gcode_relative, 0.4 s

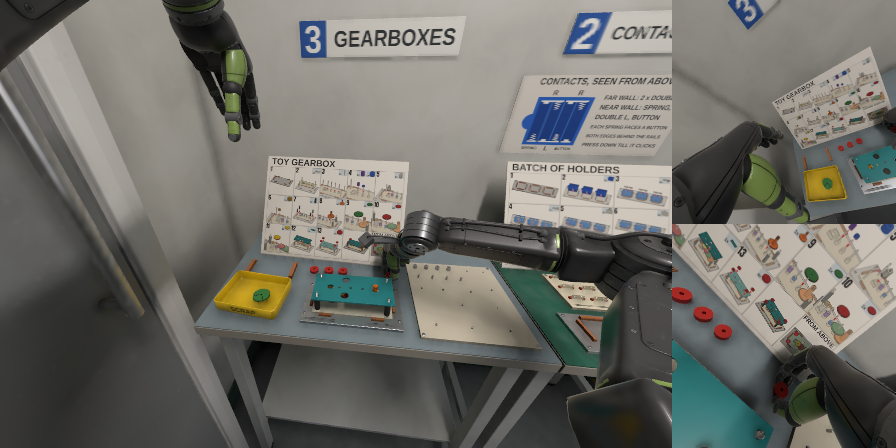R 489 -381 7, -2 -1 -100, 92 -38 -1, 20, tips 15 30 124, 24 64 125, 7 65 125, -10 40 65, -21 39 59. L 523 -82 390, -1 0 -100, -94 34 1, 96, tips 15 12 123, 21 -106 124, 4 -106 125, -13 -107 121, -28 -104 102. Base. Camera 104 -41 444, 79 -37 -50, -42 -91 0

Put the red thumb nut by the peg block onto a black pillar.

T1 G91 G1 X0.1 Y-0.1 Z5.3 A0.0 B0.0 C0.0 S2.4
T1 M100 (thumb) 0.8 7.4 -2.3
T1 M100 (index) -0.8 -4.8 -1.7
T1 M100 (middle) 0.3 -3.6 -0.9
T1 M100 (ring) 0.0 0.0 -2.8
T1 M100 (little) 0.8 0.6 -2.3
